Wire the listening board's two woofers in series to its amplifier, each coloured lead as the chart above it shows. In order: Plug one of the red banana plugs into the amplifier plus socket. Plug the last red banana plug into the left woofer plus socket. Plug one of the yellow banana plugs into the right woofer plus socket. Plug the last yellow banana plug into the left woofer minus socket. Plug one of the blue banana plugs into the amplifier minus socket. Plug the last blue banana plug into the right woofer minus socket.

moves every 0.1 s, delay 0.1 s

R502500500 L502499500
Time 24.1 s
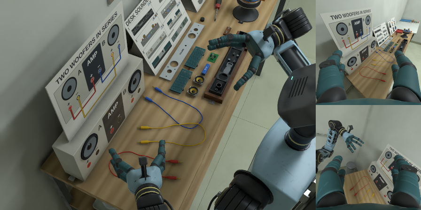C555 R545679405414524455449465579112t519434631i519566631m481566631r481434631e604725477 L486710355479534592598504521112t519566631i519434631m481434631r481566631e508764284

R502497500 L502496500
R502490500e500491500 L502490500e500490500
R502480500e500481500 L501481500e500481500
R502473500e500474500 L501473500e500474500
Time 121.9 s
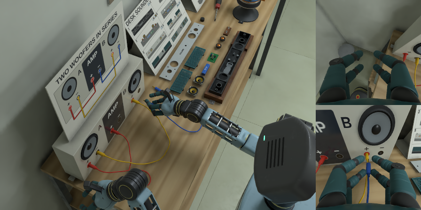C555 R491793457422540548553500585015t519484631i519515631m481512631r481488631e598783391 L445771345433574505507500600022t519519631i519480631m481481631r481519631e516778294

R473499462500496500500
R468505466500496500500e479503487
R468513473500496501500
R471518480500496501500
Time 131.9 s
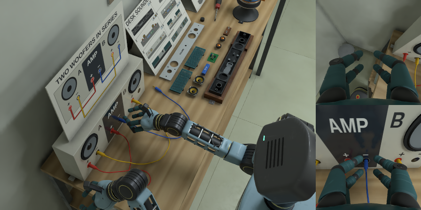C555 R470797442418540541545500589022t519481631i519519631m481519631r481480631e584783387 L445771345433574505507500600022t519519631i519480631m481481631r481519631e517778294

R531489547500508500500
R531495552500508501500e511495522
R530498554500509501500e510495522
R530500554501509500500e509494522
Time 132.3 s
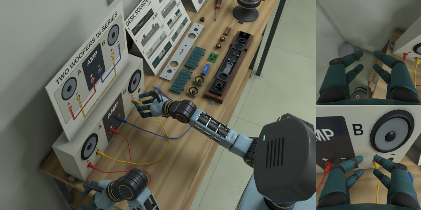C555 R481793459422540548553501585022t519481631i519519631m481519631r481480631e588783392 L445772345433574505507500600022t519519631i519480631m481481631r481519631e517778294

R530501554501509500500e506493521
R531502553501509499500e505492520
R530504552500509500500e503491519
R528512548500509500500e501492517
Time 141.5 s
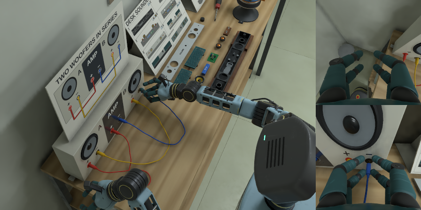C555 R484802481415540535538500592014t519485631i519515631m481511630r481488631e596765422 L445771345433574505507500600022t519519631i519480631m481481631r481519631e517778294

hold
R498499499
hold
hold
Rm500492497r500509497
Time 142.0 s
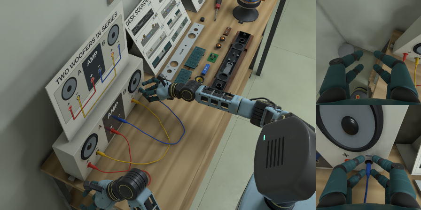C555 R483802481415540535538500592014t519485631i519515631m481511630r481488631e594765423 L445772345433574505507500600022t519519631i519480631m481481631r481519631e517778294

Rm500497499r500503499
Rt500499500i500501500m500501500r500499500
Rt500496500i500504500m500503500r500497500
Rt500497500i500503500m500503500r500497500
hold
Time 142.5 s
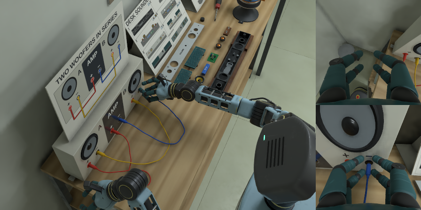C555 R483801481415540535538500592019t519482631i519517631m481514630r481485631e594765423 L445772345433574505507500600022t519519631i519480631m481481631r481519631e517778294

Rm500503500r500497500
Rm500503500
hold
R502500497500502500500m500502501
R505500495500504500500
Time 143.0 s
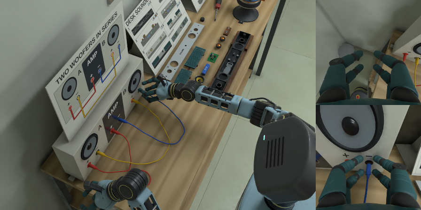C555 R483801481415540535538500592020t519482631i519518631m481517631r481482631e594765423 L445772345433574505507500600022t519519631i519480631m481481631r481519631e517778294

R507501494500505500500
R508500494501505500500
R506500496501504500500
hold
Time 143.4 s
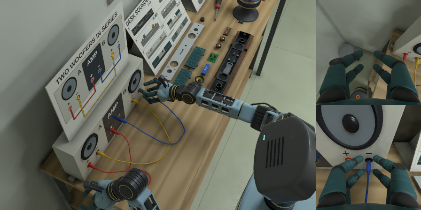C555 R485802480417540539542500591021t519482631i519518631m481518631r481482631e596769419 L445772345433574505507500600022t519519631i519480631m481481631r481519631e517778294

hold
hold
hold
R501499499m500486497r500514497
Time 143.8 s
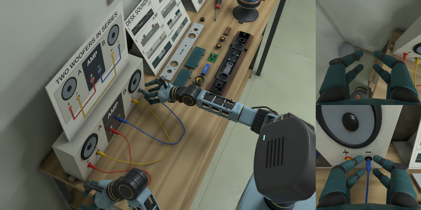C555 R486802480418540541544500590021t519482631i519518631m481518631r481482631e596770417 L445772345433574505507500600022t519519631i519480631m481481631r481519631e517778294

hold
Rm500487497r500513497
Rm500491497r500509497
Rm500486495r500514495
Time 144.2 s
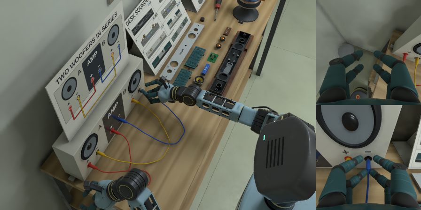C555 R486802480418540541544500590021t519482631i519518631m481509630r481491630e596770417 L445772345433574505507500600022t519519631i519480631m481481631r481519631e517778294

Rm500484492r500516493
Rm500483491r500517491
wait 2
R498499500
R495498501
R493498502
R491498503
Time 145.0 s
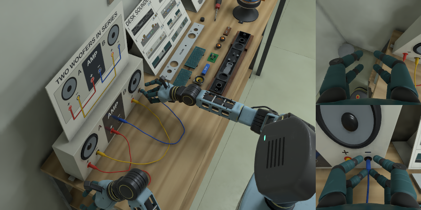C555 R486802480418540541544500590021t519482631i519518631m481509630r481492630e595770417 L445771345433574505507500600022t519519631i519480631m481481631r481519631e517778294

R491499503
R490498504
R490499503500500501500m500492497r500507497
R491499503m500487495r500512496
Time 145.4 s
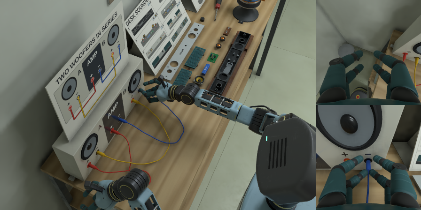C555 R484802481418541541544499590021t519482631i519518631m481509630r481491630e593770417 L445771345433574505507500600022t519519631i519480631m481481631r481519631e516778294

Rm500486495r500513495
hold
R493499502m500485494
Rm500485493r500514495
hold
R494499502
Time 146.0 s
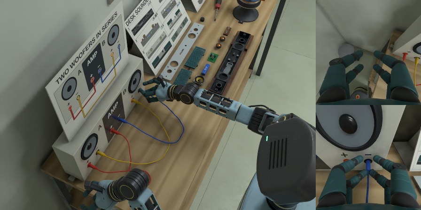C555 R484802481418541540544500590021t519482631i519518631m481508630r481491630e592769418 L445771345433574505507500600022t519519631i519480631m481481631r481519631e516778294

R497498500
R500498498
R503498497
R504498496
R504498496
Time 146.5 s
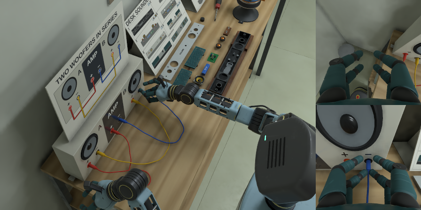C555 R484802480418541540544500590021t519482631i519518631m481509630r481491630e593770417 L445772345433574505507500600022t519519631i519480631m481481631r481519631e516778294

Rm500489496r500510496
Rm500484492r500514492
Rm500483491r500517491
hold
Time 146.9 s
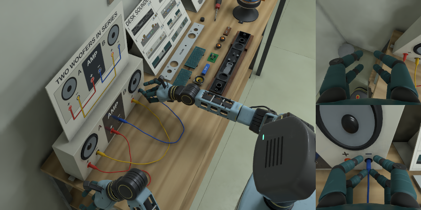C555 R484802480418540541544500590021t519482631i519518631m481509631r481492630e594770417 L444772345433574505507500600022t519519631i519480631m481481631r481519631e516778294

Rt500497500i500503500m500503499r500498499
Rt500485500i500515500m500529500r500470500
Rt500485500i500515500m500534499r500465499
R501499499m500524500r500475500
Rm500506500r500493500
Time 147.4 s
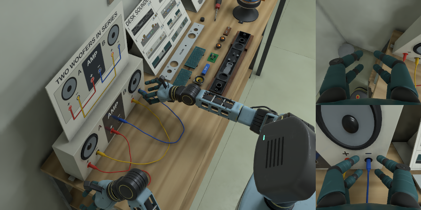C555 R485802480418540541544500590043t519470631i519529631m481529631r481471631e595770417 L445771345433574505507500600022t519519631i519480631m481481631r481519631e517778294

Rm500497501r500502501
Rm500496500r500504500
R500498499
R501497498m500499500
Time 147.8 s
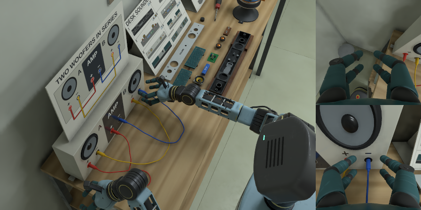C555 R485802480418540541544500590051t519466631i519534631m481535631r481464631e595770417 L445772345433574505507500600022t519519631i519480631m481481631r481519631e517778294

R506488496e508498502
R514478492500500499500
R523468487498500495500
R530462483496500491500
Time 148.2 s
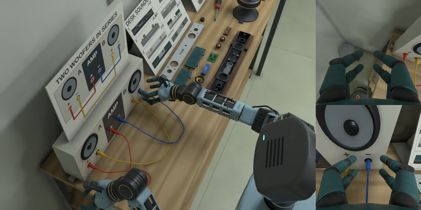C555 R487799479418540541544500590051t519466631i519534631m481534631r481466631e597770417 L445772345433574505507500600022t519519631i519480631m481481631r481519631e517778294

R535460481493500487500
R538460480491500484500
R539461479490500481500e526472521
R539462479490499480500
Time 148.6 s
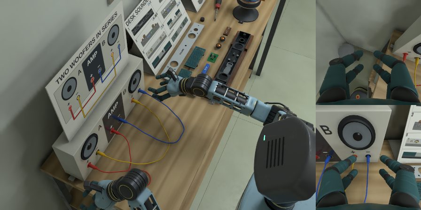C555 R498787474424553538545500590051t519466631i519534631m481534631r481466631e608766419 L445772345433574505507500600022t519519631i519480631m481481631r481519631e517778294

R534467481491499482500
R528473484492499486500
R517483489495500491500
hold
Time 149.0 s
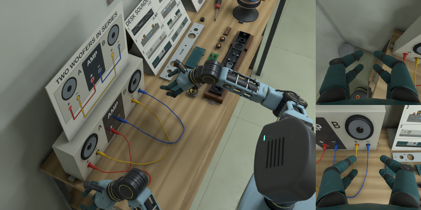C555 R510776467437571531544500590051t519466631i519534631m481534631r481466631e615757425 L445772345433574505507500600022t519519631i519480631m481481631r481519631e516779294

hold
hold
hold
hold
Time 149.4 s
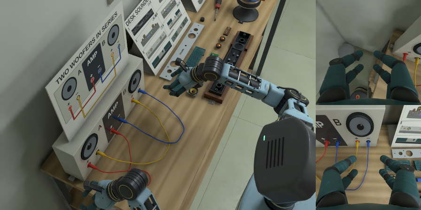C555 R512774466440574530544500590051t519466631i519534631m481534631r481466631e615755426 L445772345433574505507500600022t519519631i519480631m481481631r481519631e516779294

hold
hold
hold
R501499499
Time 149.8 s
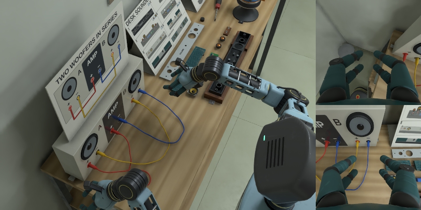C555 R513774466440574530544500590051t519466631i519534631m481534631r481466631e615755426 L445772345433574505507500600022t519519631i519480631m481481631r481519631e516779294

hold
hold
hold
hold
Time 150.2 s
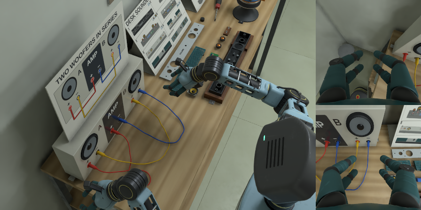C555 R513774466440574530544500590051t519466631i519534631m481534631r481466631e615755426 L445772345433574505507500600022t519519631i519480631m481481631r481519631e516779294

done
